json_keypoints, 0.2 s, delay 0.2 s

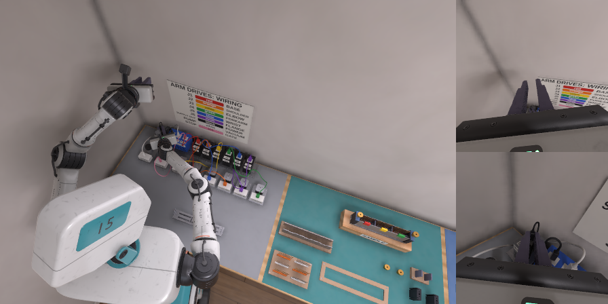R 753 127 113, 81 39 -45, 43 -90 0, 11. L 619 55 608, 87 8 -49, 9 -100 0, 21. Base. Camera -33 -299 1274, 51 3 -86, 11 -99 3
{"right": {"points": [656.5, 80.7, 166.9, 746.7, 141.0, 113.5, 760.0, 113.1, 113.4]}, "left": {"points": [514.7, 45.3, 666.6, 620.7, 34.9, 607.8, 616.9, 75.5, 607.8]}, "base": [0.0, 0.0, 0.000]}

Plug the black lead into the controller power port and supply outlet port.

{"right": {"points": [657.9, 80.8, 148.5, 750.0, 135.5, 93.5, 758.5, 117.4, 93.4]}, "left": {"points": [517.5, 46.1, 665.3, 623.4, 35.6, 606.2, 619.6, 76.3, 606.2]}}
